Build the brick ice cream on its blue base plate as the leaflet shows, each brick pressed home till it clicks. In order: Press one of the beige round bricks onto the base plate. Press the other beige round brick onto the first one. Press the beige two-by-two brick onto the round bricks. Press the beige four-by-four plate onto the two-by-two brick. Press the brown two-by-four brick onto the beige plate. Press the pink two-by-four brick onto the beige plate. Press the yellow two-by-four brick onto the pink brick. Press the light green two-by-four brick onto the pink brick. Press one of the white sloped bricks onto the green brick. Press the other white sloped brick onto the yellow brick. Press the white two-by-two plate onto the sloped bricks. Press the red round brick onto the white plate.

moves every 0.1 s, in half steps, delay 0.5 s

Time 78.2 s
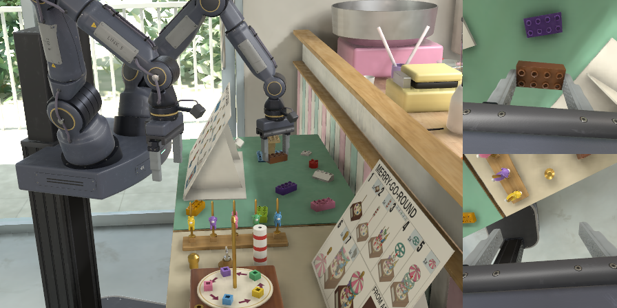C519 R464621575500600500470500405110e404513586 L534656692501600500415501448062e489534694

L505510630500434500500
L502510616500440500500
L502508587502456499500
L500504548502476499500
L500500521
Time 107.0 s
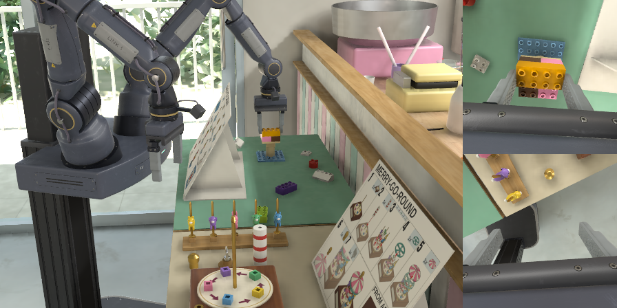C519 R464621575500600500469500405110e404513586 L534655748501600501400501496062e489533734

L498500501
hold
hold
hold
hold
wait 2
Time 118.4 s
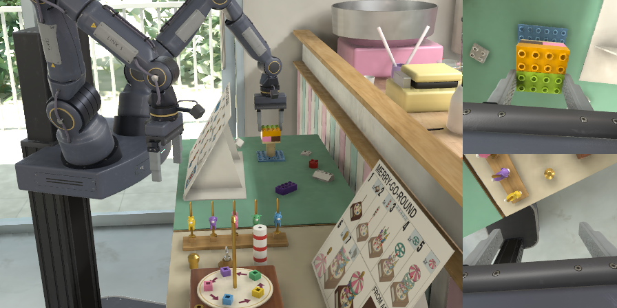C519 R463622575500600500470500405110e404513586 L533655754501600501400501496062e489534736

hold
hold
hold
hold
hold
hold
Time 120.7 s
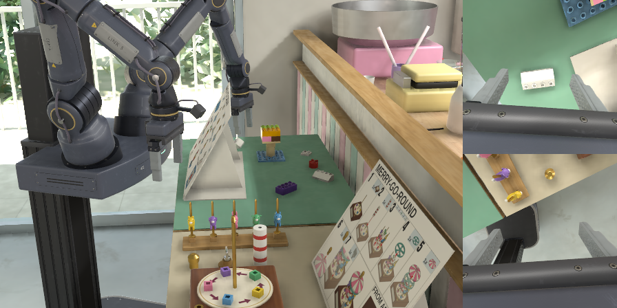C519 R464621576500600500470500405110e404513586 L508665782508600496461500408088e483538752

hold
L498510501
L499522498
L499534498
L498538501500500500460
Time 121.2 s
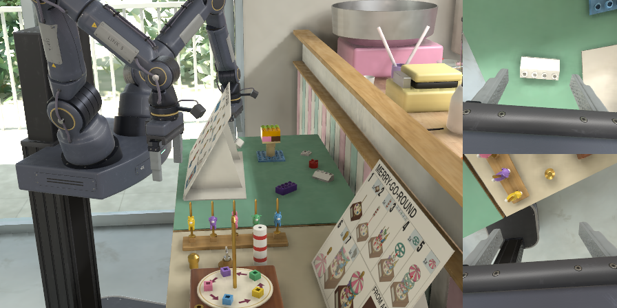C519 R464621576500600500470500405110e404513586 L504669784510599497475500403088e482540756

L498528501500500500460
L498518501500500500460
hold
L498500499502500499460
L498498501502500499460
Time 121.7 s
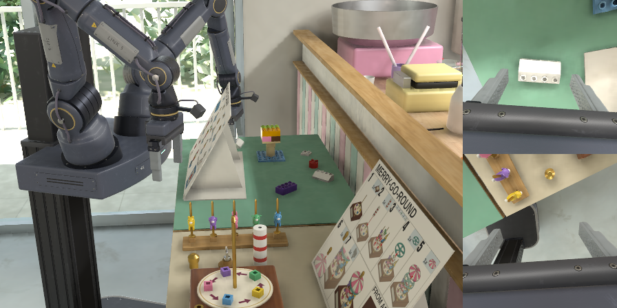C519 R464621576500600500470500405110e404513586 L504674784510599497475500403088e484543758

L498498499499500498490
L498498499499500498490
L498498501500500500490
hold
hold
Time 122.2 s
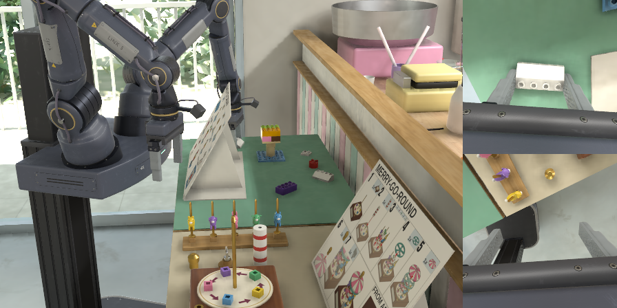C519 R464621576500600500470500405110e404513586 L504678784509600497475500403063e485547760

hold
hold
hold
L500494500500498500500
L506484500500494500500
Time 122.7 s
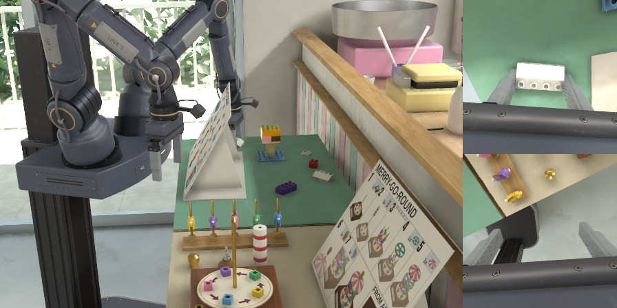C519 R464621576500600500470500405110e404513586 L504678784510599497475500403063e485547761

L531468505500476500500
L559454509500456500500
L586444509500434500500
L598440505500420500500e555502406
L595438496500412500500
L583438483500410500500
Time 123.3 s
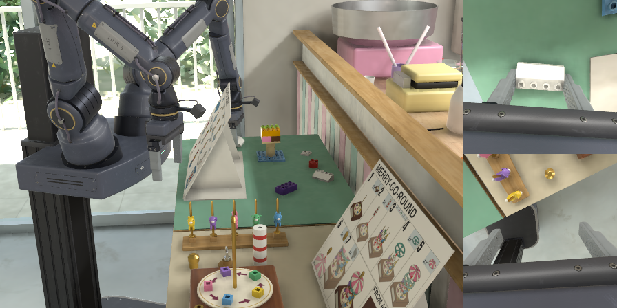C519 R464621576500600500470500405110e404513586 L505676784510599498478500402063e485546760

L560440465500410500500
L542440445502412499500
L521440426502412499500e506486389
L505442408500410500500e495486380
L490458400500414500500e488490386
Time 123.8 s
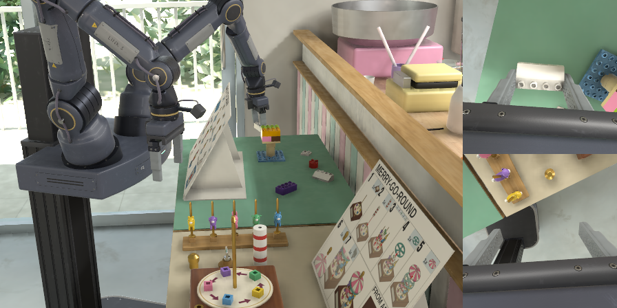C519 R464621576500600500470500405110e404513586 L528661785509600504543500410063e496545739

L485474402500422500500e484498394
L485496425500442500500e491508423
L490516459498468501500e501514462
L493516483498486499500
hold
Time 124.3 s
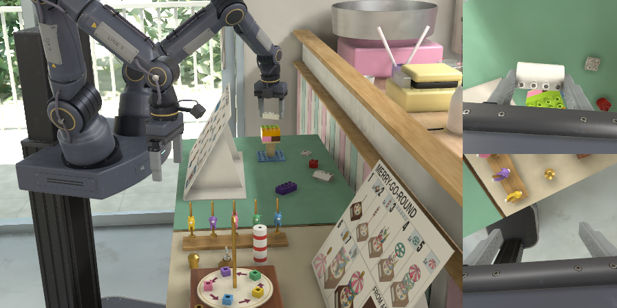C519 R464622576500600500469500405110e404513586 L536646767503599510595500468063e499542712

L498500499500500500500
hold
L500498500
hold
L500504500
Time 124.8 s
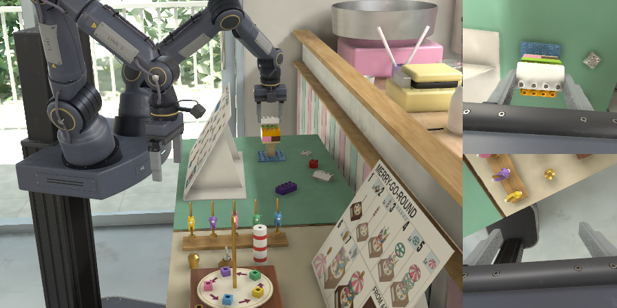C519 R464621576500600500470500405110e403513586 L533647754500600510600500504063e497543695

L500508500
L500512500
L500512500
L498512501
L498510501
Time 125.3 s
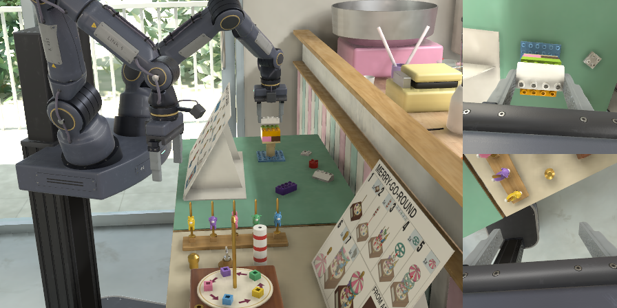C519 R464621576500600500469500405110e404513586 L533647754500599510600500504063e497543695

L496512499
L496514499
L495518497
L495522497
L495524497
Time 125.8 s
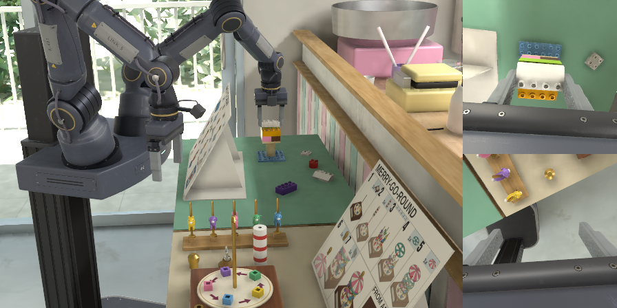C519 R464621576500600500470500405110e404513586 L534650753500599510600500504063e499545696

L494522495
hold
hold
L498510499
L498502501500500500510
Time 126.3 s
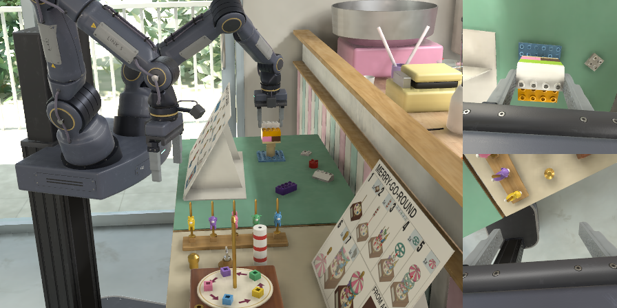C519 R463622575500600500470500405110e404513586 L534651753500599511600499504063e499545696

L498500501
hold
hold
hold
L498498501
hold
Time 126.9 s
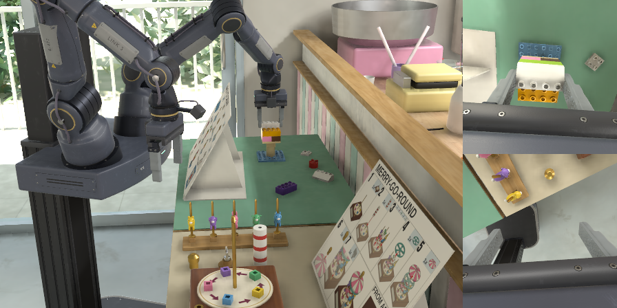C519 R464622575500600500469500405110e404514586 L534651753500599511600499504063e499545696

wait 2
L498484501
L498470499499500502500
L503460489499504502500
L509462474498510501515
L524474442498520499500e481490466
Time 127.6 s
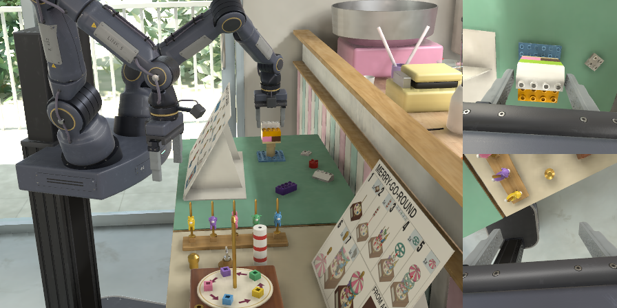C519 R464621575500600500470500405110e403513586 L534651753500599511600499504073e499545696

L541490414496530499500
L553508394496538501500
L556520391494542502500
L562540395494542502500
L568556402494540502500
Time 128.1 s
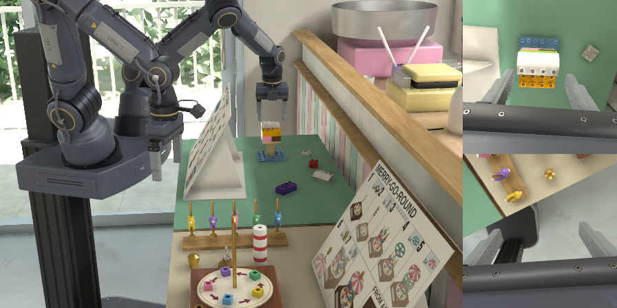C519 R464621576500600500470500405110e403513586 L535643750500600510600500499073e496541694

L577570403494540502500e538574480
L583574408494542502500e541586485
L582572414494540502500e542592495
L580566425494536502500e542594508
L556544451496524499500e528568510
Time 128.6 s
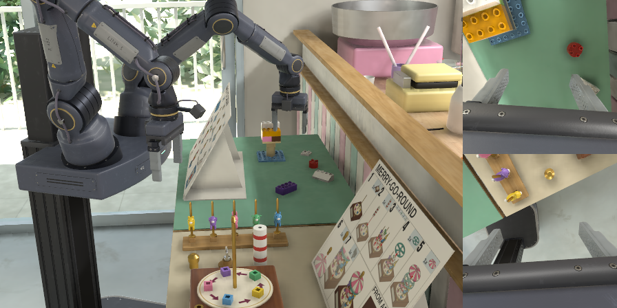C519 R464621575500600500470500405110e404513586 L550649723501600505594501465088e495545684

L534526473498514499500
L514508490498506499500
hold
hold
hold
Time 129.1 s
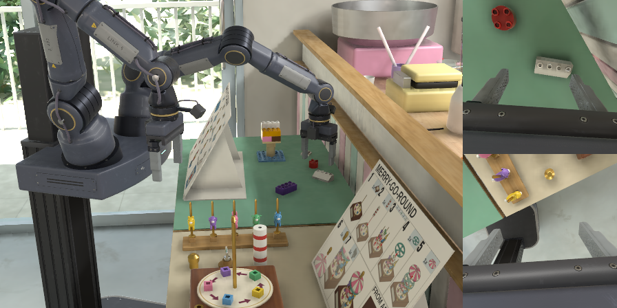C519 R464621575500600500470500405110e403513587 L571667700500600501576501435088e505566682

hold
hold
L499498502
hold
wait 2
L498510501
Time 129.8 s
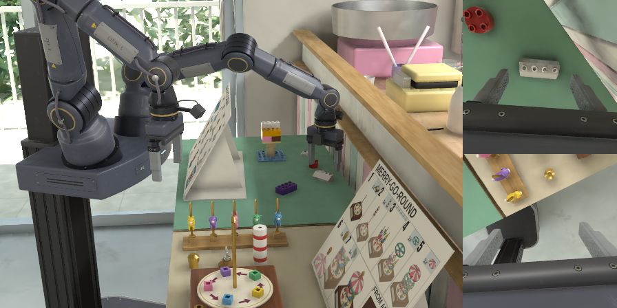C519 R464621575500600500470500405110e403513587 L574669698500600500573500432088e507572683

L496524501500502500500
L496536501
L499538502500502500460
L499530502500500500460
L498518501500500500460
hold
L498502501
L498498501499500498460
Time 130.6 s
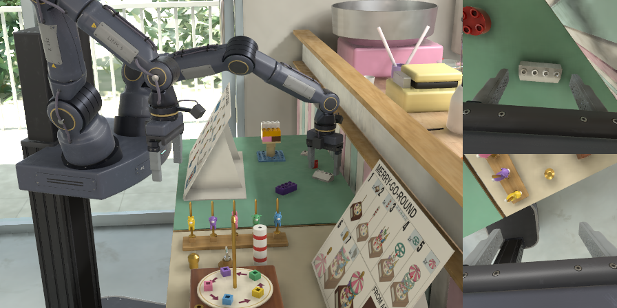C519 R464621575500600500470500405110e403513587 L574673698500600500573500431088e508574683

L498498501500500500490
L498498501500500500490
L499500502500500500490
hold
hold
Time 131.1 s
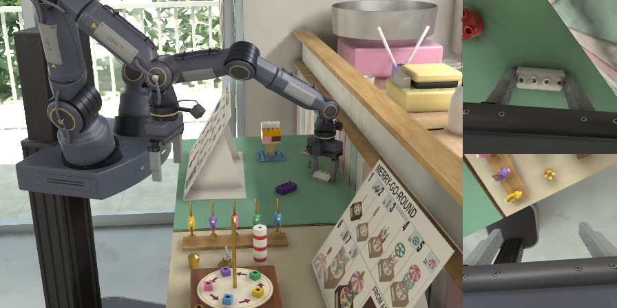C519 R464621575500600500470500405110e403513587 L574678698500600500572500431063e509578684

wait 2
L498492501
L494482506500498500500
L482462522500490500500
L467444542500480500500
L449432560500472500500e477426499
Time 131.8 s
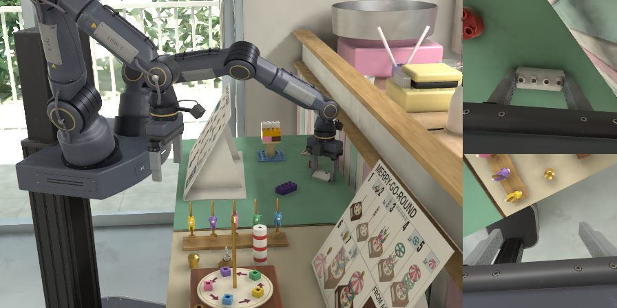C519 R464621575500600500470500405110e403513587 L574678698500600500572500431063e509578684

L439428573500466500500e474424504
L435428581500464500500
L432426584501462502500
L430426584501462502500
L433432581501462502500
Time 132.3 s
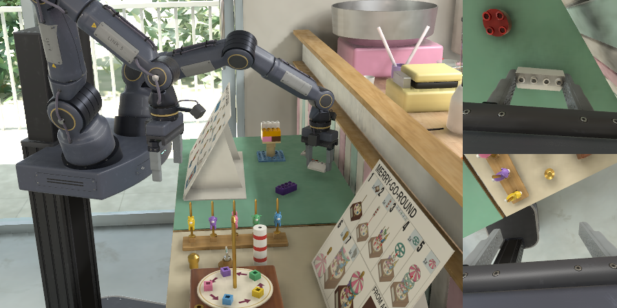C519 R464621575500600500470500405110e403513587 L569670704500600500579500439063e507570684

L433440581500462500500e475452520
L434454579500462500500
L434472579501464502500
L442490570501468502500
L459498550500478500500
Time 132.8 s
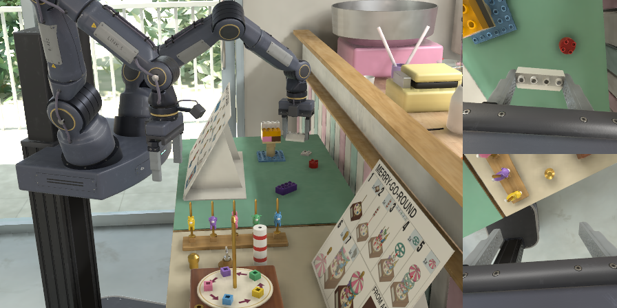C519 R464621575500600500470500405110e403513587 L552651725500600500595500468063e499549688

L475498529502486499500
L488498514
hold
hold
hold
